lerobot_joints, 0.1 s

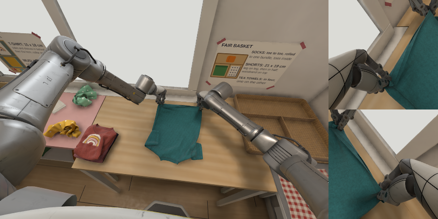R joints 39 25 -47 79 34 -59 21, 716 -123 916, -8 -4 -100, 89 45 -9, 0, tips 18 46 134, 27 55 136, 6 53 136, -11 51 132. L joints 79 35 -125 78 31 -16 91, 716 126 916, -8 4 -100, -89 46 9, 0, tips 19 -55 132, 29 -61 138, 4 -45 131, -11 -50 131. Torso joints 913. Base. Head 9 52. Camera 133 11 1605, 61 9 -79, 15 -99 0
{"right_j1.pos": 39.3, "right_j2.pos": 25.3, "right_j3.pos": -46.9, "right_j4.pos": 78.5, "right_j5.pos": 34.3, "right_j6.pos": -58.7, "right_j7.pos": 21.2, "right_grip.pos": 0, "right_thumb_x.pos": 17.7, "right_thumb_y.pos": 45.6, "right_thumb_z.pos": 134.4, "right_index_x.pos": 26.8, "right_index_y.pos": 55.0, "right_index_z.pos": 136.0, "right_middle_x.pos": 5.5, "right_middle_y.pos": 53.2, "right_middle_z.pos": 136.0, "right_ring_x.pos": -11.4, "right_ring_y.pos": 51.2, "right_ring_z.pos": 131.7, "left_j1.pos": 79.2, "left_j2.pos": 35.5, "left_j3.pos": -125.2, "left_j4.pos": 78.3, "left_j5.pos": 31.4, "left_j6.pos": -15.9, "left_j7.pos": 90.9, "left_grip.pos": 0, "left_thumb_x.pos": 19.4, "left_thumb_y.pos": -54.6, "left_thumb_z.pos": 132.1, "left_index_x.pos": 29.3, "left_index_y.pos": -61.4, "left_index_z.pos": 137.7, "left_middle_x.pos": 4.3, "left_middle_y.pos": -45.3, "left_middle_z.pos": 131.1, "left_ring_x.pos": -11.4, "left_ring_y.pos": -49.6, "left_ring_z.pos": 130.7, "t1.pos": 913.3, "forward.pos": 0.0, "left.pos": 0.0, "turn_left.pos": 0.0, "pan.pos": 8.6, "tilt.pos": 51.6}

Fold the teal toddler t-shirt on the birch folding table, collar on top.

{"right_j1.pos": 40.5, "right_j2.pos": 24.2, "right_j3.pos": -47.4, "right_j4.pos": 75.3, "right_j5.pos": 35.3, "right_j6.pos": -58.2, "right_j7.pos": 20.1, "right_grip.pos": 0, "right_thumb_x.pos": 23.6, "right_thumb_y.pos": 88.3, "right_thumb_z.pos": 108.6, "right_index_x.pos": 17.3, "right_index_y.pos": 27.9, "right_index_z.pos": 122.3, "right_middle_x.pos": 5.2, "right_middle_y.pos": 38.0, "right_middle_z.pos": 127.0, "right_ring_x.pos": -11.4, "right_ring_y.pos": 51.2, "right_ring_z.pos": 131.8, "left_j1.pos": 79.8, "left_j2.pos": 33.3, "left_j3.pos": -127.9, "left_j4.pos": 75.3, "left_j5.pos": 35.2, "left_j6.pos": -13.3, "left_j7.pos": 89.8, "left_grip.pos": 0, "left_thumb_x.pos": 24.2, "left_thumb_y.pos": -88.7, "left_thumb_z.pos": 109.4, "left_index_x.pos": 17.8, "left_index_y.pos": -28.0, "left_index_z.pos": 122.0, "left_middle_x.pos": 5.5, "left_middle_y.pos": -41.5, "left_middle_z.pos": 128.6, "left_ring_x.pos": -11.3, "left_ring_y.pos": -51.7, "left_ring_z.pos": 131.7, "t1.pos": 913.3, "forward.pos": 0.1, "left.pos": 0.0, "turn_left.pos": 0.0, "pan.pos": 8.6, "tilt.pos": 51.6}
